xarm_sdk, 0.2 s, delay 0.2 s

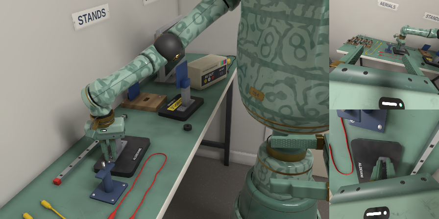R 551 -168 36, -1 0 -100, 94 -35 -1, 14. L 343 292 257, 74 -67 -12, -67 -74 -2, 110. Base. Camera 645 570 567, -32 -82 -47, -92 39 -7
right.set_servo_cartesian([550.6, -167.8, 35.8, -179.7, 0.3, 69.5])
right.set_gripper_position(104)
left.set_servo_cartesian([343.4, 292.1, 256.5, -171.2, -82.9, -51.0])
left.set_gripper_position(850)
base.move(0.0, 0.0, 0.0)

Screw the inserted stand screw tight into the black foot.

right.set_servo_cartesian([550.9, -167.5, 35.9, -179.7, -0.3, 75.2])
right.set_gripper_position(0)
base.move(0.0, -0.2, 0.0)
